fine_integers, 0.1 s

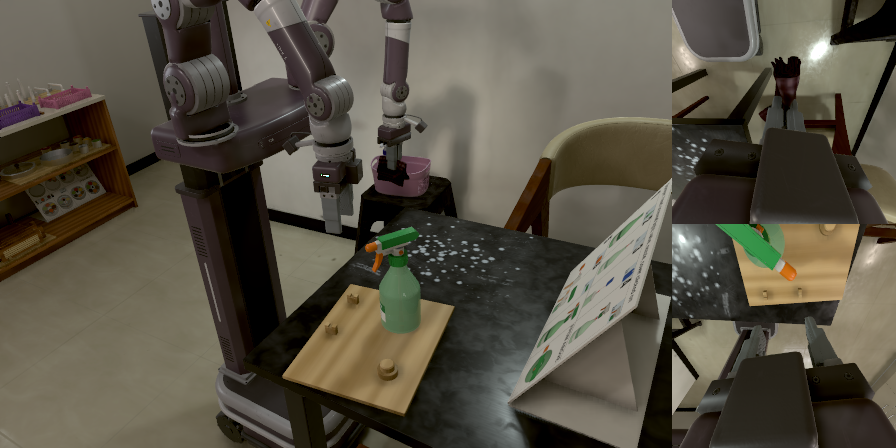R 401 -213 1003, -1 0 -100, 25 -97 0, 56. L 176 383 823, -3 -4 -100, 21 98 -5, 8. Base. Camera 926 -914 1488, -53 69 -49, 82 56 -10
40070,-21296,100256,31146,3977,-178,5644,17586,38335,82338,-3274,-30954,746,803,0,0,0

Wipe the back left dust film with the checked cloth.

40087,-21278,100308,31145,3979,-158,5644,20492,32804,82543,-7897,-29894,1210,575,-2,-10,0
